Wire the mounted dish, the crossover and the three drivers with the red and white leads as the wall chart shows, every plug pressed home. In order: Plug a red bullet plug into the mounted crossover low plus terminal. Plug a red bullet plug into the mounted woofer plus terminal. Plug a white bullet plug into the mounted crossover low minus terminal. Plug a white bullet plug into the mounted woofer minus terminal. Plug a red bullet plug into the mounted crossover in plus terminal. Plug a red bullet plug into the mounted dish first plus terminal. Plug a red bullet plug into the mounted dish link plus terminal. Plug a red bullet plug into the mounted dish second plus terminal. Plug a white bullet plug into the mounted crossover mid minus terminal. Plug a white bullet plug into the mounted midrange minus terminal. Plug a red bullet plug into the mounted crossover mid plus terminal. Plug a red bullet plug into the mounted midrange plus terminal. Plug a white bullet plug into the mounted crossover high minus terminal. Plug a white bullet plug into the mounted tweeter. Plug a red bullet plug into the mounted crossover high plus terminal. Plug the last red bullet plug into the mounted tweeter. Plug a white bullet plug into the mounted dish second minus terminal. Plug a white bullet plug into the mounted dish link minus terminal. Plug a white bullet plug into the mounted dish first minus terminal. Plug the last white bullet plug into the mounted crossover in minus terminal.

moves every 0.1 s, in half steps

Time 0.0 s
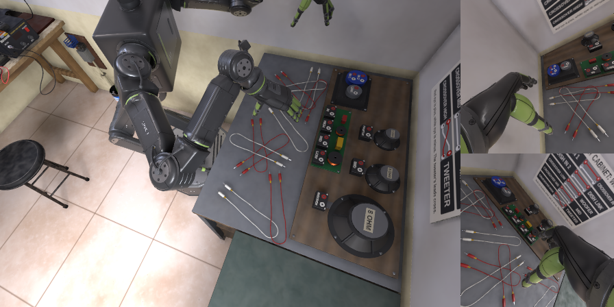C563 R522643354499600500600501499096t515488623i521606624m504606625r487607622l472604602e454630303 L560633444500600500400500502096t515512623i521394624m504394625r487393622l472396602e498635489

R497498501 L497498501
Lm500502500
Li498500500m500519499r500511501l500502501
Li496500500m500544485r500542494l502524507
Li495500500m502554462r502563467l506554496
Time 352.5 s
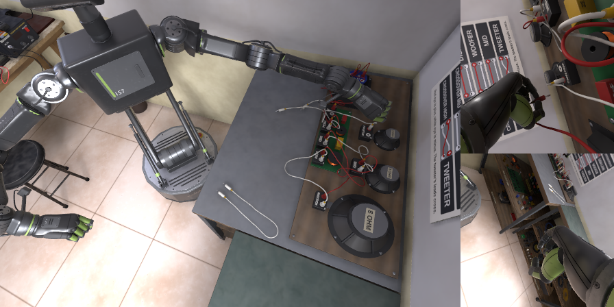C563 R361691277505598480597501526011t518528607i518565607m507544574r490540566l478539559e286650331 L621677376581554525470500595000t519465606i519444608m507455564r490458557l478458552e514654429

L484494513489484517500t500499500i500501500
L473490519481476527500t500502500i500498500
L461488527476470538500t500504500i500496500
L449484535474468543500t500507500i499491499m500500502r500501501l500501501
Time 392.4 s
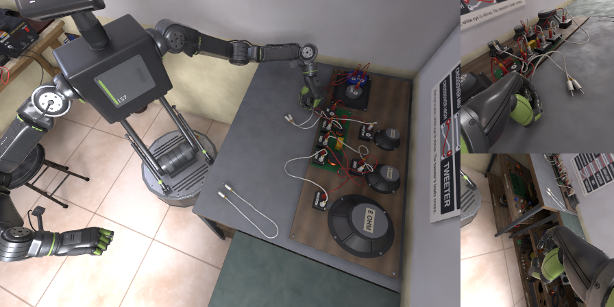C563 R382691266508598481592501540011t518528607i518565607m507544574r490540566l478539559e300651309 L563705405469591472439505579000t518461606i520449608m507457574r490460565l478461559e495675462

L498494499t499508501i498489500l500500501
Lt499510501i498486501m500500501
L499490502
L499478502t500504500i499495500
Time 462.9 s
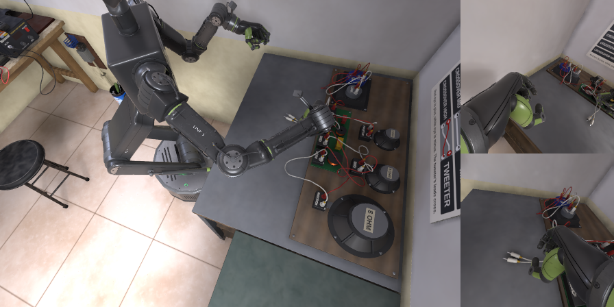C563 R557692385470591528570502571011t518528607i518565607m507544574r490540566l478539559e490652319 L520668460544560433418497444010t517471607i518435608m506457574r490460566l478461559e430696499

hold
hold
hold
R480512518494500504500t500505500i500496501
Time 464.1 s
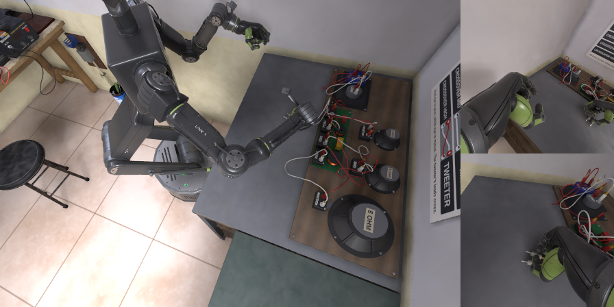C563 R548705394464591521571512570000t518534607i519555608m507544574r490540566l478539559e490655320 L520668460544560433417497444010t517471607i518435608m506457574r490460566l478461559e431696499

R495508502t500504497i501496498m500500499r500500499l501500499
R487506510m500500497r500500497l501500498
R477506519l501500497
R471506525m500500497r500500497
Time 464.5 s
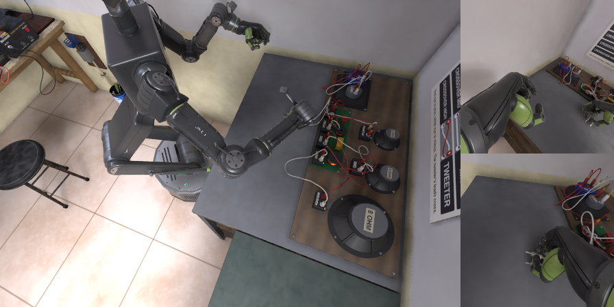C563 R546705396464591521571512570000t518534606i519555608m507544571r490540563l479539557e489655320 L520668460544560433417497444010t517471607i518435608m506457574r490460566l478461559e431696498

R467506528t500505498i500495498m500500497r500500497l500500498
R467506528
R469506528t501506497i501494497m500500497r500501498l500501498
R469506528
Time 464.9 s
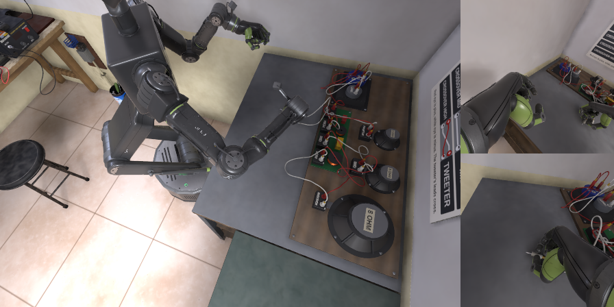C563 R540705401464591521571512570000t517534606i519555608m507544568r490541560l479540555e489656320 L520668460544560433417497444010t517471607i518435608m506457574r490460566l478461559e431696499

R470506527499500502500i501495497r500500499
Rt500502499i500498499m500500501l500499500
R492500503t500499500i500501500r500499501l500499501
R496490499t500496501i499503500
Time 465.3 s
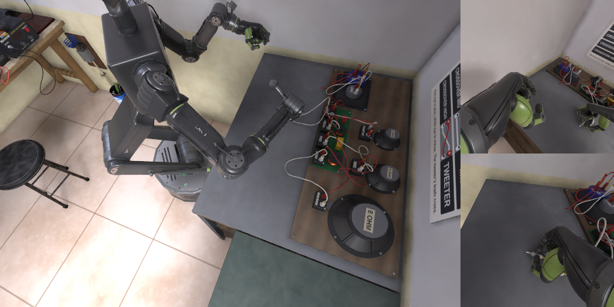C563 R538705404463591521571513570001t517534606i519555607m507544568r490540560l478540555e489656320 L520668461544560433418497444010t517471607i518435608m506457574r490460566l478461559e431696499

R499480497t500494502i499507501m500500501r500500501
R509468489503500497500t500495500i499509501m500500502r500500502l500500502
R520464478505500493500t500498499i499507500m500499503r500501503
R525462471507500492500m499500505r500501504
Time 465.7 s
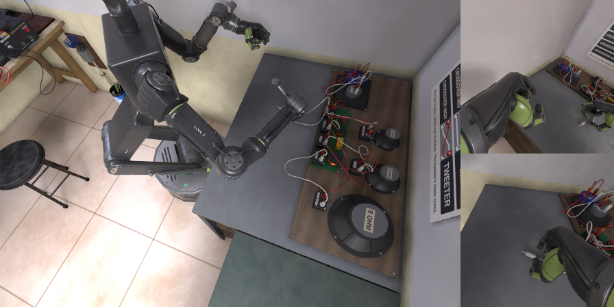C563 R541699401466591523571509570011t517528607i518565608m507543571r490540563l478540557e488654318 L520668460544560433418497444010t517471607i518435608m506457574r490460566l478461559e431696499

R525464471507500492500r500500502l501500502
R525466471507500492500r500500502
R523468475507500492500m500500501
R515478484l500500501
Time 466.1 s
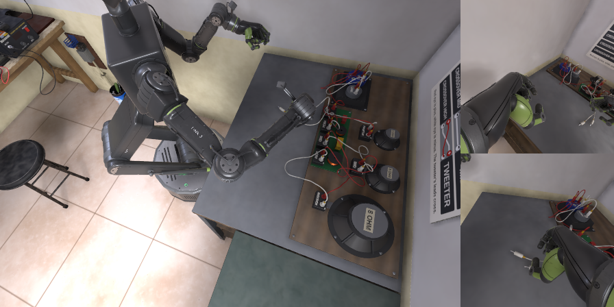C563 R547692395471591528571501570011t517528606i517566608m506543574r490540566l479539558e487652316 L520668460544560433417497444010t517471607i518435608m506457574r490460566l478461559e431696499

R504490495
R500496500
hold
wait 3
R482516517501504496500
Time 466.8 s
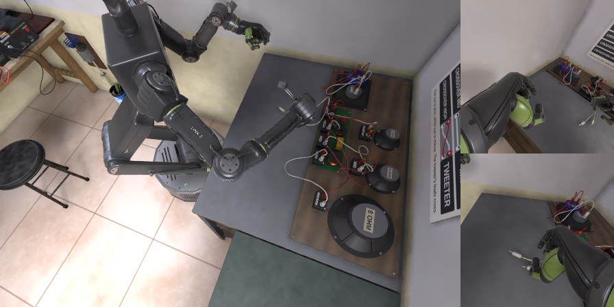C563 R547692395471591528571501570011t517528606i517566608m506543574r490540566l479539559e487652316 L520668460544560433418497444010t517471607i518435608m506457574r490460566l478461559e431696499

R468534530504506495500
R462542536504508495500e487506490
R464540535504508495500
R474538526503506497500
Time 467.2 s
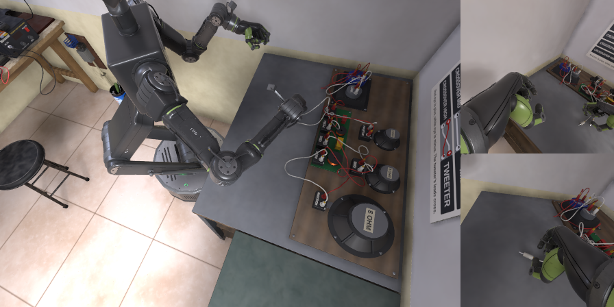C563 R541700401476591532575497566011t517528606i517566608m506543574r490540566l479539559e484653314 L520668460544560433417497444010t517471607i518435608m506457574r490460566l478461559e431696499

R486538514
R496530505
R497522501t501505500i501495500
R497514501
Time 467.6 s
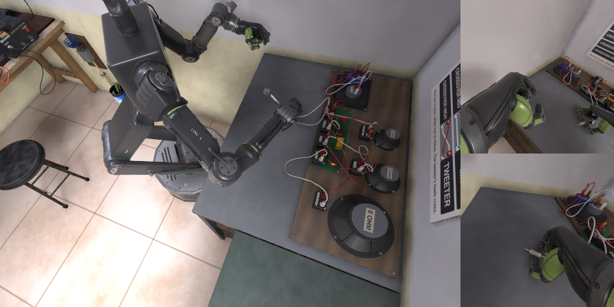C563 R539706403476591533576496565010t518529606i518565608m506543574r490540566l479539559e483656314 L520668460544560433417497444010t517471607i518435608m506457574r490460566l478461559e431696499

R497516501498500499500i500495500
Rt499502501i500495500
Ri500495500
Rt498502501i501495500
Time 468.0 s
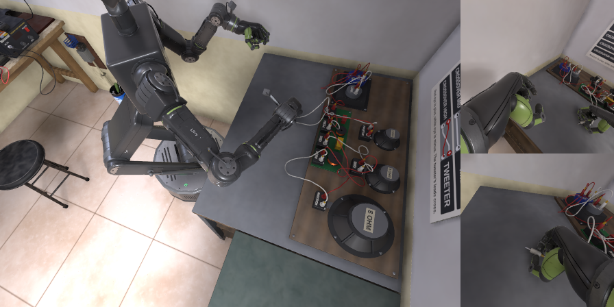C563 R539707403477592533576495565003t519533605i518558608m506543574r490540566l479539559e483656314 L520667460544560433417497444010t517471607i518435608m506457574r490460566l478461559e431696498

Rt498503501i501495500
Rt498502502i500498501
Rt498502501i500497499
Rt499506499i501494497m500500497r500500497l500500498
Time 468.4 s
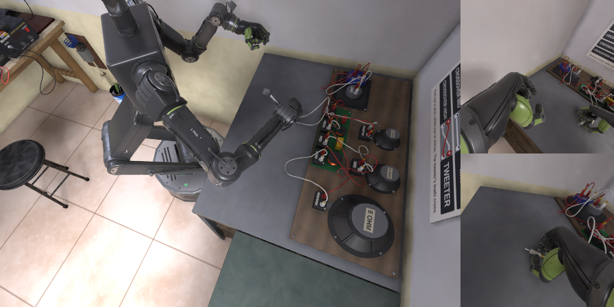C563 R539706403477591533576495565000t519534605i519556608m506543574r490540566l479539559e483656314 L520667460544560433417497444010t517471607i518435608m506457574r490460566l478461559e431696498

Rt499508497i501491495
R497510501m500500497r500500497l501501497
R502498501506498500500m500500497r500500497
R512480503515496500500t499508497m500500497l501501498
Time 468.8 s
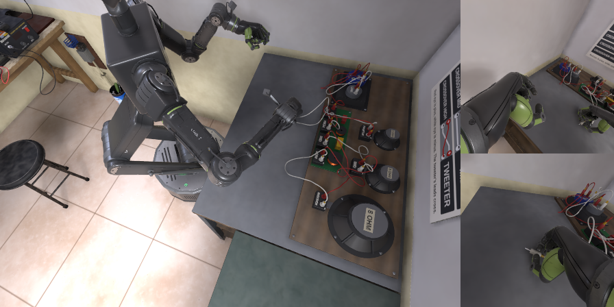C563 R539706403477591534575495566000t519535605i519555607m506543570r490540562l479540556e483656314 L520668460544560433418497444010t517471607i518435608m506457574r490460566l478461559e431696498

R532444506522492494500i502492496m500500497r500500497l500500498
R548408511525488486500t500506498i501494497m500500497r500500497l500500498
R561388514520488478500t500504499i501496498m500500497l500500498
R571386518509488471500m500500497r500501498l500501498
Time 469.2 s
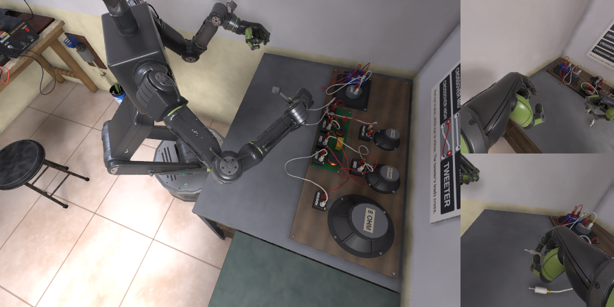C563 R549690406482586547569477569000t518535606i519555608m506543566r491540559l479541553e486656317 L520668460544560433418497444010t517471607i518435608m506457574r490460566l478461559e431696499

R579386523501488466500m500501498
R582392527495488459500i501495498l500501499e554476554
R586400528489488452500t501506497i501494497m500501499r499501499e554468558
R588408529483490446500t501507497l500500499e554466565
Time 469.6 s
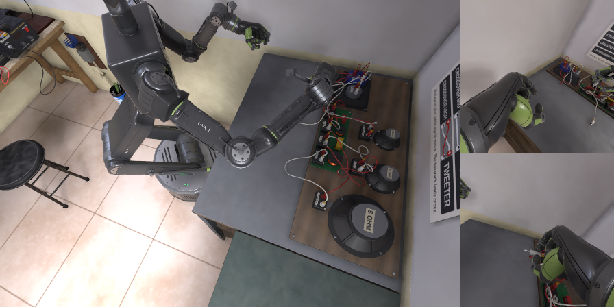C563 R569668411503590544553461576000t518535606i519555608m506544564r490541557l478542552e497652328 L520668460544560433418497444010t517471607i518435608m506457574r490460566l478461559e431696499

R587424531481490441500t501508496i501492496r499501499e547470566
R584438532477488439500t501509496i501492495r500501499
R578460531475490438500i502491495m500500499
R572476531473490438500r500501499
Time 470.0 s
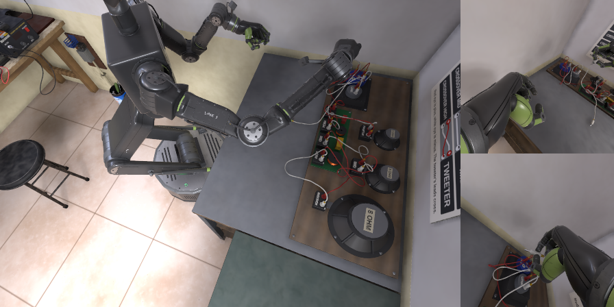C563 R588655417538587532527456586000t518535606i519555608m506545563r490543556l478542551e506646342 L520668460544560433418497444010t517471607i518435608m506457574r490460566l478461559e430696498

R565496531471492439500
R561510531468492440500
R557528530468492442500
R553544528467494443500
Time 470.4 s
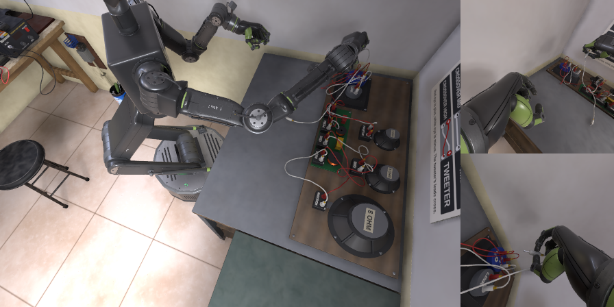C563 R604656423571568519504470595000t517535607i522554608m506545563r490543556l478542551e509646353 L520668460544560433418497444010t517471607i518435608m506457574r490460566l478461559e430696498

R551566529462498444500
R544576529460500449500
R530560521469504466500
R518538514481508482500t502510495
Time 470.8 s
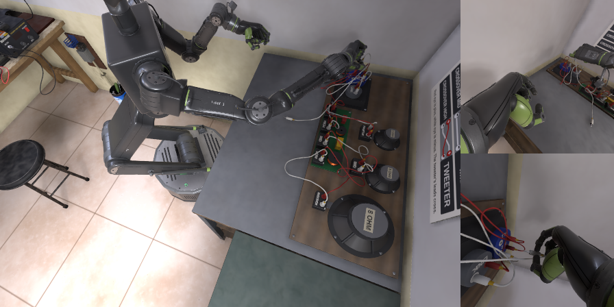C563 R614669428590543505497496600000t517535607i522554608m506545563r490543556l478542551e509651364 L520668461544560433418497444010t517471607i518435608m506457574r490460566l478461559e430696498

R506516507490506492500
R499506502t502507496i498494496
Rt502505498i498496498
R497500501m500500501
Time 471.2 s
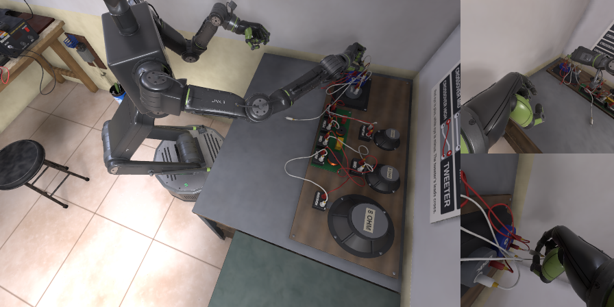C563 R616671428592540501499500600000t518535607i519555608m506545563r490543556l478542551e509652366 L520668460544560433417497444010t517471607i518435608m506457574r490460566l478461559e430696498

Ri500496498r500500501l500500501
hold
hold
R494510500500500494500
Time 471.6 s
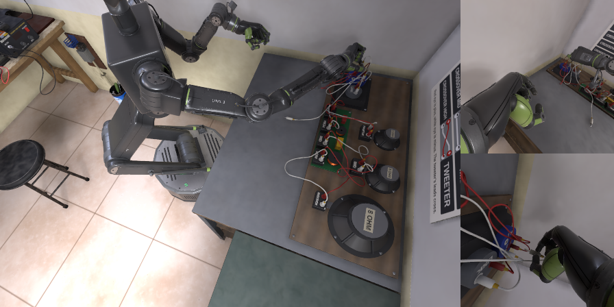C563 R616672429592540501499500600000t518534607i519555608m506545563r490543557l478542552e509652366 L520668461544560433418497444010t517471607i518435608m506457574r490460566l478461559e430696498

R492524499503500488500e494520487
R492536499t501505497m500500501l501500500e492522493
R494536500
R495528502
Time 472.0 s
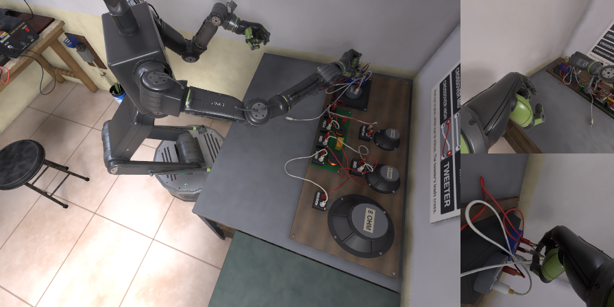C563 R615678428593536501499499600000t519535606i519555608m506545564r490543557l478542552e507656364 L520668460544560433418497444010t517471607i518435608m506457574r490460566l478461559e430696499

R497520503t500505498
R497512501
R497510501
R498508499
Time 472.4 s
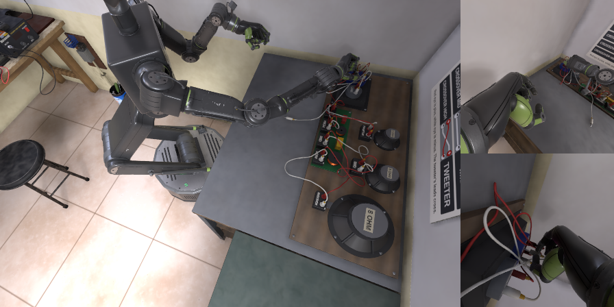C563 R615682429593536501499499600000t518535606i519555608m506545564r490543557l478542552e507658366 L520668461544560433418497444010t517471607i518435608m506457574r490460566l478461559e430696498

R496508500
R496504500
hold
Rt500506498i501494497
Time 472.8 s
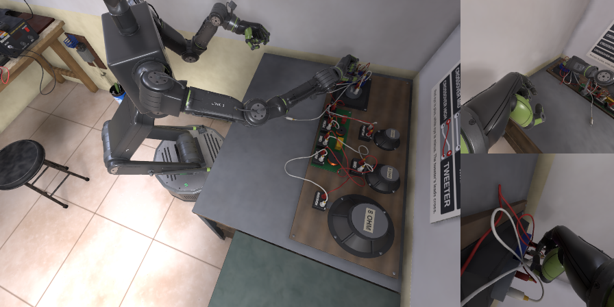C563 R615684429593536501499499600000t518535606i519555608m506545564r490543557l478542552e507658366 L520668460544560433417497444010t517471607i518435608m506457574r490460566l478461559e430696498

Rt500506497i501493496m500500499
Rt501507497r500500499l500500499
Rt501508496i502492495
Rt501511495i502489494
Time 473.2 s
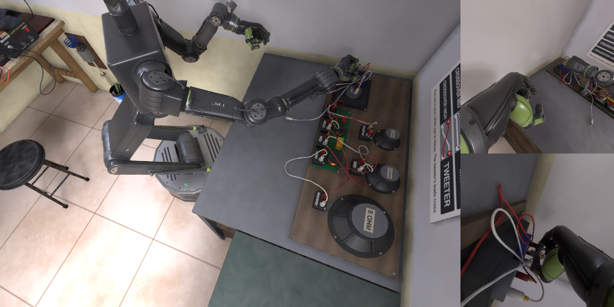C563 R615684429593536501499499600000t517535606i519555609m506545563r490543556l478542551e507658366 L520668461544560433418497444010t517471607i518435608m506457574r490460566l478461559e430696498

R497504501t502516491i503485490
R498508499t502518489i502482487
R497512497t503518489
R494514498t504518489
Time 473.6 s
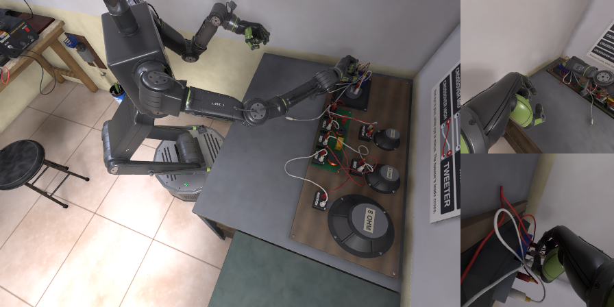C563 R615684429594535501499498600000t516536606i519555609m506545563r490543556l478542551e506659367 L520668461544560433417497444010t517471607i518435608m506457574r490460566l478461559e430696498

R494518500
R497518501
R500522500
R500524500497500501500
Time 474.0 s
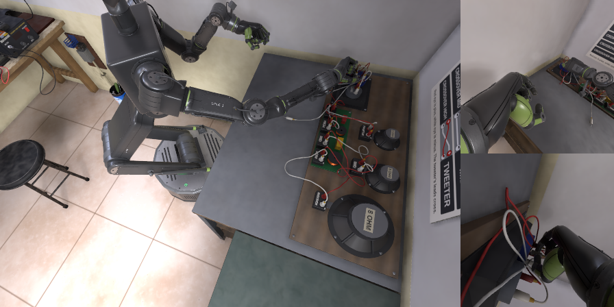C563 R615686428594535501499498600000t515536606i519555609m506545563r490543556l478542551e506660368 L520667460544560433417497444010t517471607i518435608m506457574r490460566l478461559e430696498

R496526499
R493526497
R494528500
R493528501
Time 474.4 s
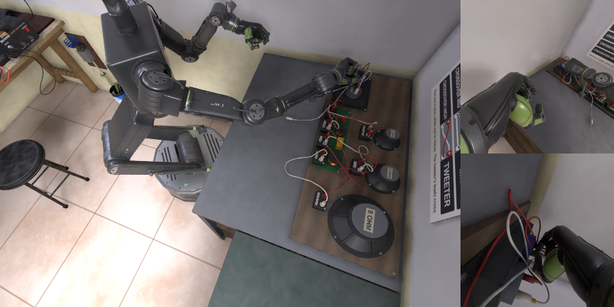C563 R615687429594534501499498600000t513536606i519555609m506545563r490543556l478542551e506660368 L520667461544560433417497444010t517471607i518435608m506457574r490460566l478461559e430696498

R495530502
R497530501
hold
hold
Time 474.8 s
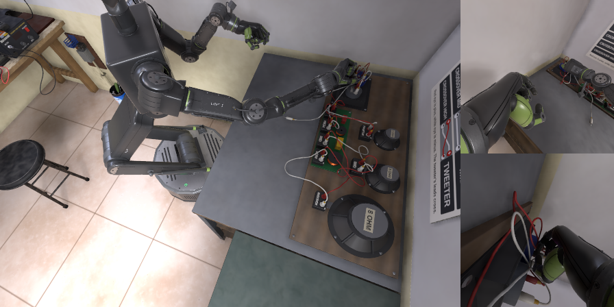C563 R615688429594534501500498600000t513536606i519555609m506545563r490543556l478542551e506661369 L520667460544560433417497444010t517471607i518435608m506457574r490460566l478461559e430696498

hold
R497510501t506516492i503484489l500500501
R497498501t505509496i501492494m500499504r500500503l501498502
R497496501t504500500i499502498m500498508r500497506l501497505
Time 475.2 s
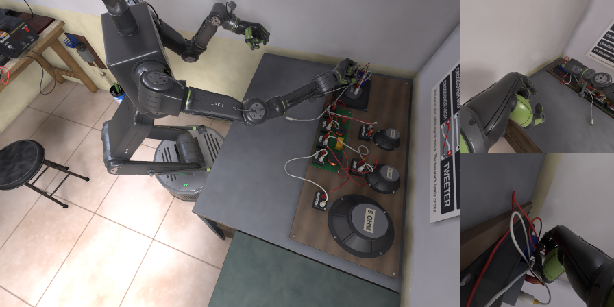C563 R615688429594535501499499600000t514536606i518555609m506544564r490543557l478541552e506660368 L520668461544560433418497444010t517471607i518435608m506457574r490460566l478461559e430696498

R495494502t504497501i500506499m500499507r500498505l501498507
R482484501t503497501i499506500
R469472502t502497500i499505500m500500502r500500502
R465462501m500500502r500500502l500500502e499496454
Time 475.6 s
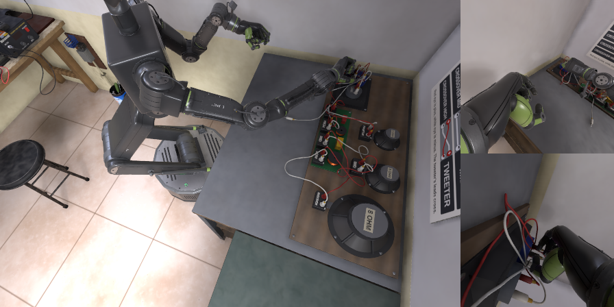C563 R612685429594535501499500600005t518533606i518562608m506543571r490541562l479539558e506660363 L520668461544560433418497444010t517471607i518435608m506457574r490460566l478461559e430696499

R468454498503500503500t500499500i500499500m500500502r500500502
R466446488510504523500t500501500i500499500m500500502r500500502
R458442476516506545500t500497500i500503500m500501502r500500502
R449446462521508556500
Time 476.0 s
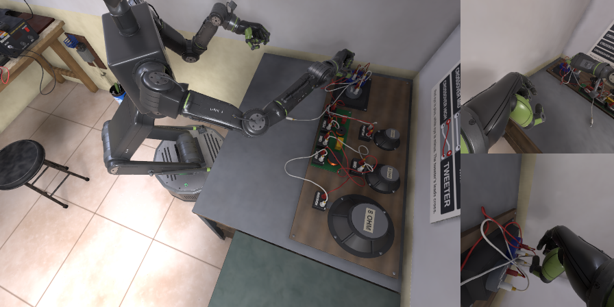C563 R604676426586550501503493600006t518532606i518562608m506543574r490540565l479539560e506657355 L520668461544560433417497444010t517471607i518435608m506457574r490460566l478461559e431696499

R440454452522510558500
R431468442521510560500
R427480436522510558500
R423494430521512560500
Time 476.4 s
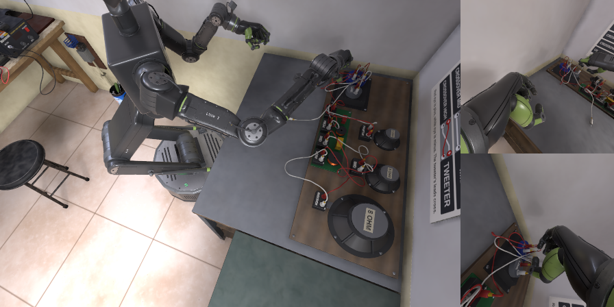C563 R590670414559581506516482597011t518529606i518565608m506544575r490541566l479539560e504653342 L520668460544560433417497444010t517471607i518435608m506457574r490460566l478461559e431696498

R422506427519514559500
R420516425519514559500e467494433
R421526423521514560500e462496433
R428538428519516559500
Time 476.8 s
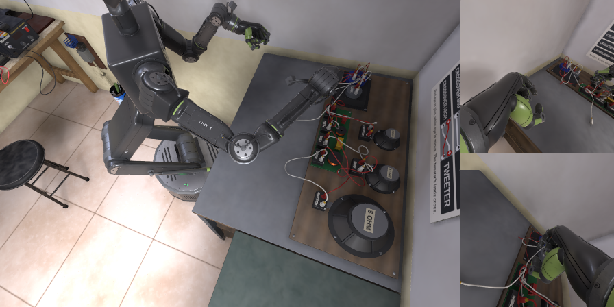C563 R572674398521597514535479591011t518529606i518565608m506544575r490541566l479539560e497652328 L520668460544560433417497444010t517471607i518435608m506457574r490460566l478461559e431696499

R434550434517516559500
R443562444515516560500
R452568453514516557500
R468554468508512544500
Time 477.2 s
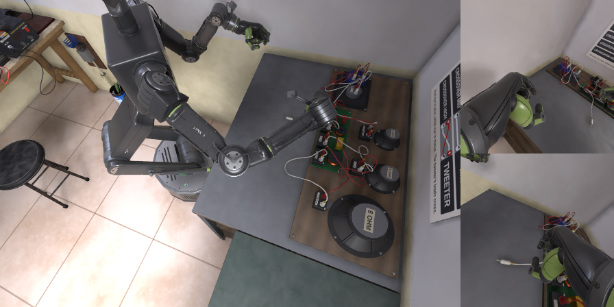C563 R558687386482595525553489584011t518529606i518565608m506544575r490541566l479539560e490654320 L520668460544560433417497444010t517471607i518435608m506457574r490460566l478461559e431696499

R481534482501506529500
R491516494498502514500
R496504500500502506500
R497500501
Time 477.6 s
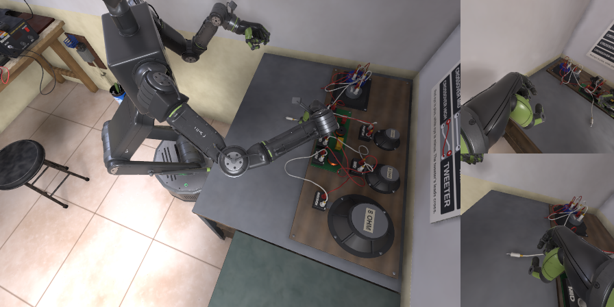C563 R555691384469591526557496582011t518529606i518565608m506544575r490541566l479539560e490656321 L520668461544560433418497444010t517471607i518435608m506457574r490460566l478461559e431696499

hold
hold
hold
R497496501
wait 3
R481516516500486500500
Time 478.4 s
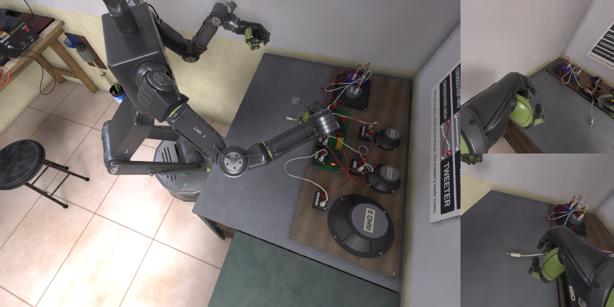C563 R555692383469591526557496582011t518529606i518565608m506544575r490541566l479539560e490656321 L520668460544560433418497444010t517471607i518435608m506457574r490460566l478461559e431696499

R464534531499472502500
R456542538497466501500
R460540536498468499500
R471538525500478500500
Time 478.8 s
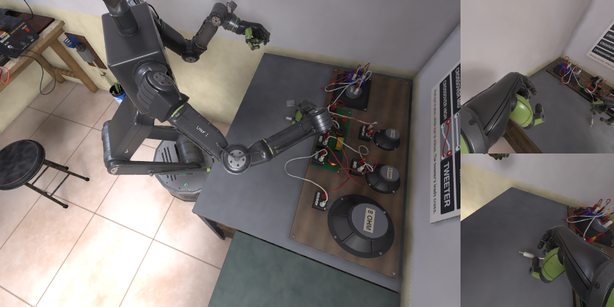C563 R547700390464591518538497592011t518529606i518565608m506544575r490541566l479539560e491660325 L520668460544560433418497444010t517471607i518435608m506457574r490460566l478461559e431696499

R485536511
R492530503
R495526502t499505500i500495500
R497516501
